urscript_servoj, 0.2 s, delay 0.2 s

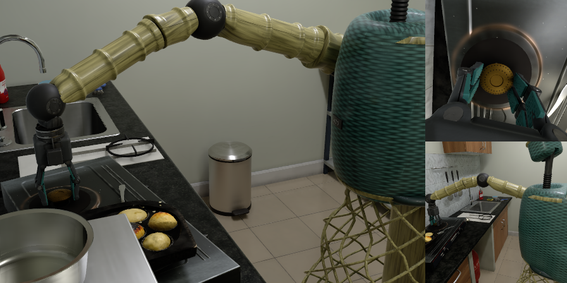R joints 113 -10 29 47 -24 -70 -70, 961 96 135, 0 0 -100, -99 -16 0, 60. Torso joints 602. Base. Camera 825 1290 740, -19 -90 -39, -98 21 -1
servoj([1.9760, -0.1665, 0.5036, 0.8193, -0.4222, -1.2184, -1.2199])
rq_move(118)
set_torso([0.602])
set_base([0.000, 0.000, 0.0000])

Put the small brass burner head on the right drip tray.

servoj([1.9721, -0.1676, 0.5020, 0.8218, -0.4228, -1.2128, -1.2186])
rq_move(146)
set_base([0.000, 0.000, -0.0003])
